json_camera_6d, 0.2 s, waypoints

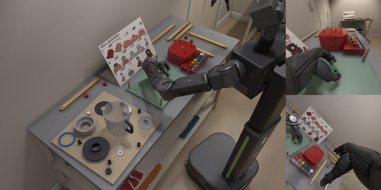R 455 -519 1491, 2 67 74, -85 -38 37, 81, tips 13 -10 103, 18 89 104, 3 90 105, -11 90 102, -24 88 86. L 166 -157 1695, 60 61 51, -19 73 -65, 34, tips 12 -16 104, 20 -62 106, 5 -62 106, -8 -34 56, -18 -33 50. Base. Camera 2051, -1 -67 -74
{"right": {"position": [0.455, -0.519, 1.491], "rotation": [-0.530, 0.634, -0.563, -0.848, -0.385, 0.365], "gripper": 0.081, "thumb": [0.013, -0.010, 0.103], "index": [0.018, 0.089, 0.104], "middle": [0.003, 0.090, 0.105], "ring": [-0.011, 0.090, 0.102], "little": [-0.024, 0.088, 0.086]}, "left": {"position": [0.166, -0.157, 1.695], "rotation": [0.774, -0.296, -0.559, -0.193, 0.731, -0.654], "gripper": 0.034, "thumb": [0.012, -0.016, 0.104], "index": [0.020, -0.062, 0.106], "middle": [0.005, -0.062, 0.106], "ring": [-0.008, -0.034, 0.056], "little": [-0.018, -0.033, 0.050]}, "base": [0.000, 0.000, 0.000]}

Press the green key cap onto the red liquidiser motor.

{"right": {"position": [0.455, -0.519, 1.491], "rotation": [-0.530, 0.633, -0.564, -0.848, -0.385, 0.365], "gripper": 0.081, "thumb": [0.013, -0.010, 0.103], "index": [0.018, 0.089, 0.104], "middle": [0.003, 0.090, 0.105], "ring": [-0.011, 0.090, 0.102], "little": [-0.024, 0.088, 0.086]}, "left": {"position": [0.166, -0.148, 1.704], "rotation": [0.774, -0.296, -0.559, -0.193, 0.731, -0.654], "gripper": 0.034, "thumb": [0.013, -0.016, 0.104], "index": [0.020, -0.062, 0.106], "middle": [0.005, -0.062, 0.105], "ring": [-0.008, -0.033, 0.055], "little": [-0.017, -0.033, 0.050]}, "base": [0.000, 0.000, 0.000]}
